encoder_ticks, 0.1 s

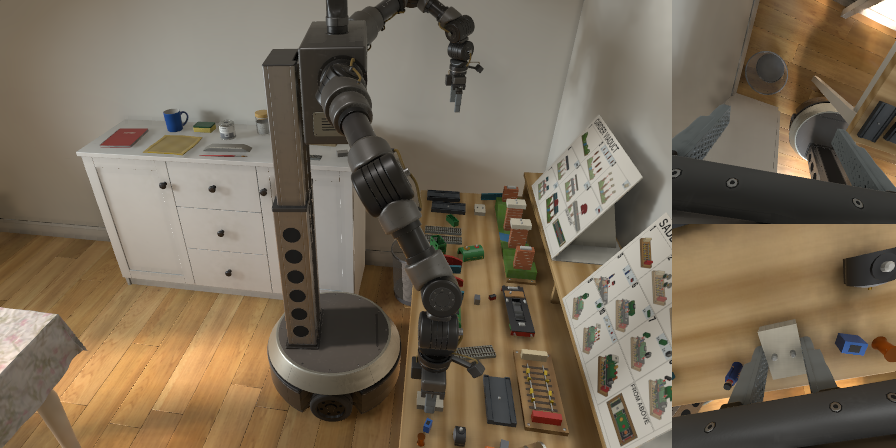R joints 61 75 -123 56 -31 23 -88, 275 -763 815, 0 0 -100, -10 -99 0, 35. L joints -56 131 32 106 -55 13 140, 482 440 1060, 0 0 -100, 0 -100 0, 110. Torso joints 855. Base. Camera 137 -1453 1716, -6 84 -54, 100 6 -3
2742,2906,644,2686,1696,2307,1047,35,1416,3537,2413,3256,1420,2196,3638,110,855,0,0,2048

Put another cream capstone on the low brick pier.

2753,2911,643,2693,1686,2304,1042,25,1416,3537,2413,3256,1420,2196,3638,110,855,0,0,2048
